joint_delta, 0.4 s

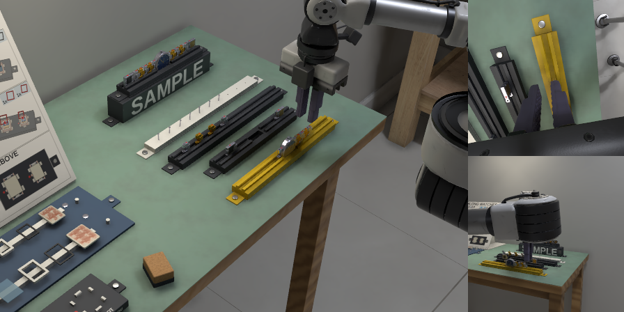R joints 103 94 -80 124 99 -96 -54, 540 -255 878, 0 -1 -100, -97 24 0, 14. Torso joints 547. Camera 227 855 1688, 29 -72 -63, -90 -42 7

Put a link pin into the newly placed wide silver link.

R363518478356492507492500 T497
